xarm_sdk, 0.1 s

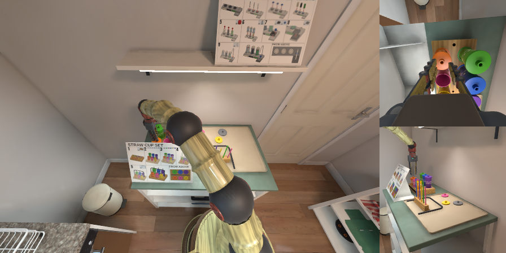R 617 447 179, 0 0 -100, 100 -4 0, 34. Base. Camera 59 200 915, 67 0 -75, 1 -100 1
arm.set_servo_cartesian([616.7, 446.6, 179.4, 179.8, 0.1, 87.7])
arm.set_gripper_position(217)
base.move(0.0, 0.0, 0.0)

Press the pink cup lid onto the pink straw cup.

arm.set_servo_cartesian([627.0, 410.4, 220.3, 179.9, 0.2, 87.7])
arm.set_gripper_position(236)
base.move(0.1, 0.2, 0.0)
